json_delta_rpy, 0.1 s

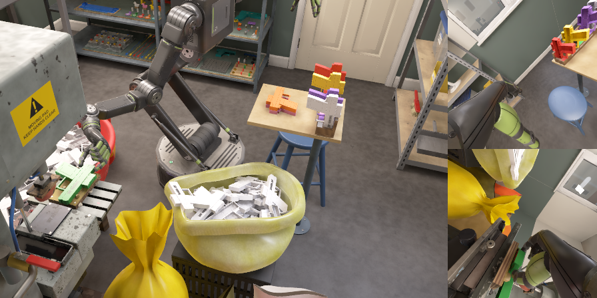R 63 -831 41, 20 -95 -24, 98 21 -1, 27, tips 15 17 124, 15 75 126, 6 43 74, -10 40 66, -21 40 60. L 364 339 262, 0 0 -100, -100 0 0, 96, tips 15 12 123, 21 -106 124, 4 -106 125, -13 -107 122, -28 -104 102. Base. Camera 899 -1493 975, -34 68 -65, 88 48 4

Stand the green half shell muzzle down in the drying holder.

{"right": {"grip": 0.10, "thumb": {"thumb_x": 0.5, "thumb_y": 7.8, "thumb_z": -2.5}, "index": {"index_x": 1.1, "index_y": -7.6, "index_z": -2.1}, "little": {"little_x": 0.5, "little_y": 0.0, "little_z": -1.1}}}
